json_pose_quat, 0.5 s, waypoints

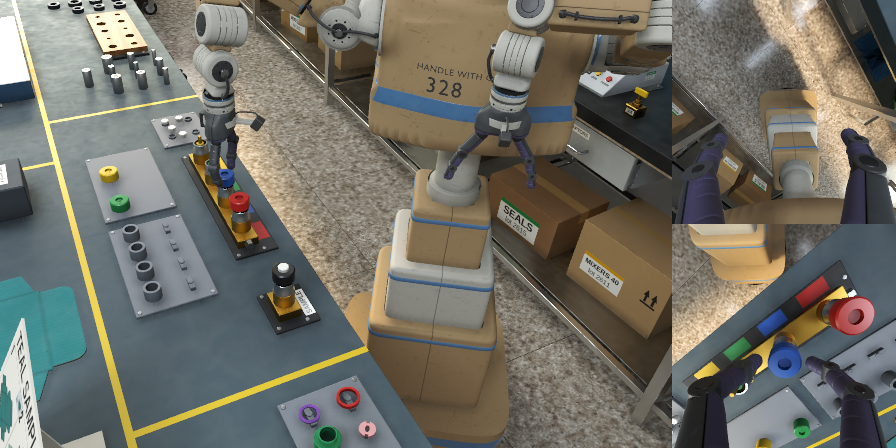R 232 -487 100, 0 0 -100, 100 -7 0, 49, tips 0 -33 146, 0 33 146. L 282 31 193, 0 0 -100, 0 -100 0, 126, tips 0 75 146, 0 -74 147. Base. Camera 1257 -131 828, -77 -9 -63, -15 99 4
{"right": {"position": [0.232, -0.487, 0.100], "rotation": [0.000, 0.732, 0.681, 0.000], "gripper": 0.049, "thumb": [0.000, -0.033, 0.146], "index": [0.000, 0.033, 0.146]}, "left": {"position": [0.282, 0.031, 0.193], "rotation": [0.001, -1.000, 0.000, 0.001], "gripper": 0.126, "thumb": [0.000, 0.075, 0.146], "index": [0.000, -0.074, 0.147]}, "base": [0.000, 0.000, 0.000]}

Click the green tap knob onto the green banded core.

{"right": {"position": [0.238, -0.526, 0.117], "rotation": [-0.001, 0.727, 0.687, 0.001], "gripper": 0.050, "thumb": [0.000, -0.034, 0.146]}, "left": {"position": [0.282, 0.032, 0.193]}}
